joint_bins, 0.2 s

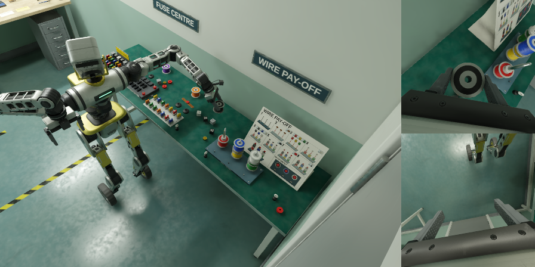R joints -4 128 40 111 -42 102 -138, 296 -274 437, 0 0 -100, 0 100 0, 110. L joints 69 91 -71 103 -115 63 48, 453 541 199, 49 29 -82, 50 -86 0, 67. Torso joints 426. Base. Camera 1166 -408 1315, -43 48 -77, 71 71 4

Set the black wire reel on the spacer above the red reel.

128 128 128 128 128 128 128 255 138 99 140 115 122 155 130 136 128 128 128 128
